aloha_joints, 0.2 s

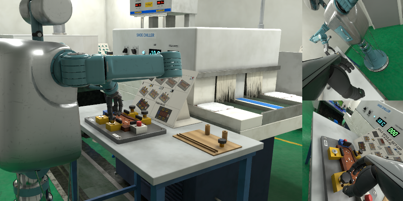R joints 100 35 -105 142 43 -79 92, 367 -69 90, 1 0 -100, 92 39 0, 45, tips 14 17 124, 24 77 125, 7 77 125. L joints 89 70 -75 77 122 -106 -101, 419 423 152, 0 0 -100, 43 90 0, 64, tips 15 -7 124, 21 -87 126, 4 -86 125. Torso joints 293. Base. Camera -454 -997 442, 74 64 -23, 66 -75 1
[1.556, 1.215, -1.304, 1.343, 2.125, -1.858, -1.769, 0.67, 0.015, -0.007, 0.124, 0.021, -0.087, 0.126, 0.004, -0.086, 0.125, 1.754, 0.618, -1.827, 2.486, 0.749, -1.385, 1.600, 0.47, 0.014, 0.017, 0.124, 0.024, 0.077, 0.125, 0.007, 0.077, 0.125, 0.293, 0.000, 0.000, 0.000]

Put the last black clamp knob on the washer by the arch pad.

[1.556, 1.215, -1.304, 1.344, 2.125, -1.857, -1.768, 0.67, 0.015, -0.007, 0.124, 0.021, -0.087, 0.126, 0.004, -0.086, 0.125, 1.781, 0.766, -1.826, 2.486, 0.780, -1.311, 1.497, 0.46, 0.015, 0.017, 0.125, 0.024, 0.077, 0.125, 0.007, 0.076, 0.125, 0.293, 0.000, 0.000, 0.000]
